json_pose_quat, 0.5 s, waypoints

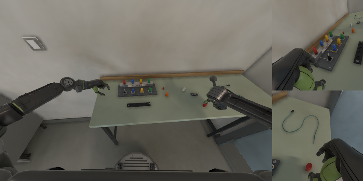R 450 -500 62, 35 -4 -94, -11 -99 0, 31, tips 15 15 125, 15 79 126, 6 43 74, -10 40 66, -21 39 60. L 520 218 94, 0 -45 -89, -77 57 -29, 22, tips 15 -21 124, 15 -73 125, 6 -44 74, -10 -40 66, -21 -39 60. Base. Camera 101 0 579, 66 1 -75, 1 -100 0
{"right": {"position": [0.450, -0.500, 0.062], "rotation": [0.009, 0.983, -0.056, 0.177], "gripper": 0.031, "thumb": [0.015, 0.015, 0.125], "index": [0.015, 0.079, 0.126], "middle": [0.006, 0.043, 0.074], "ring": [-0.010, 0.040, 0.066], "little": [-0.021, 0.039, 0.060]}, "left": {"position": [0.520, 0.218, 0.094], "rotation": [0.098, 0.412, -0.881, 0.210], "gripper": 0.022, "thumb": [0.015, -0.021, 0.124], "index": [0.015, -0.073, 0.125], "middle": [0.006, -0.044, 0.074], "ring": [-0.010, -0.040, 0.066], "little": [-0.021, -0.039, 0.060]}, "base": [0.000, 0.000, 0.000]}

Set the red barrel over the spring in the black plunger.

{"right": {"position": [0.456, -0.499, 0.040], "gripper": 0.019, "thumb": [0.015, 0.024, 0.125], "index": [0.015, 0.068, 0.126], "middle": [0.007, 0.044, 0.074], "little": [-0.021, 0.038, 0.059]}, "left": {"position": [0.519, 0.218, 0.094], "rotation": [0.098, 0.415, -0.880, 0.210], "ring": [-0.010, -0.040, 0.065]}}
